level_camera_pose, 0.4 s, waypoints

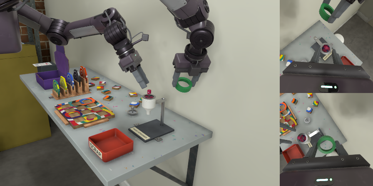R 167 252 771, -9 88 46, 99 2 16, 60. L 24 264 796, 52 85 -11, -19 0 -98, 38. Camera 474, 1 36 93, 100 -3 0
R542563443491588546599502516060 L506566449552585489481500402038

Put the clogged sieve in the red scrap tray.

R542563443491588546599502516054 L510573448
